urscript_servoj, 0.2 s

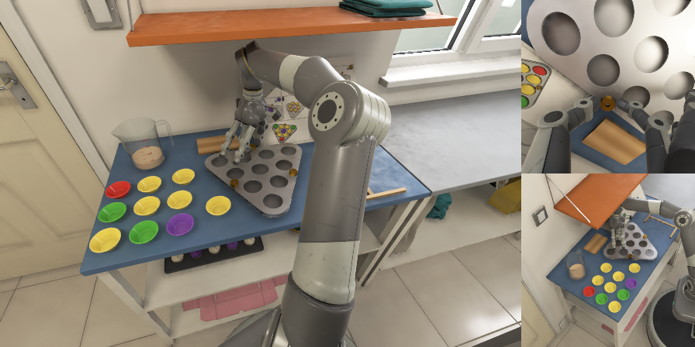R joints 54 36 52 75 -57 99 -147, 623 -223 810, 0 2 -100, -38 93 2, 26, tips 0 -26 176, 30 124 157, 0 24 178, -30 123 158. Torso joints 423. Base. Head -31 42. Camera 11 114 1299, 63 -38 -67, -52 -86 0
servoj([0.9419, 0.6354, 0.9079, 1.3005, -1.0018, 1.7267, -2.5576])
rq_move(211)
set_thumb([0.000, -0.026, 0.176])
set_index([0.030, 0.124, 0.157])
set_middle([0.000, 0.024, 0.178])
set_ring([-0.030, 0.123, 0.158])
set_torso([0.423])
set_base([0.000, 0.000, 0.0000])
set_head([-0.5420, 0.7369])

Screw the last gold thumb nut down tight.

servoj([0.9387, 0.6368, 0.9059, 1.2989, -1.0042, 1.7270, -2.5599])
rq_move(218)
set_thumb([0.000, -0.024, 0.176])
set_index([0.030, 0.125, 0.157])
set_middle([0.000, 0.021, 0.178])
set_ring([-0.030, 0.124, 0.157])
set_head([-0.5402, 0.7369])
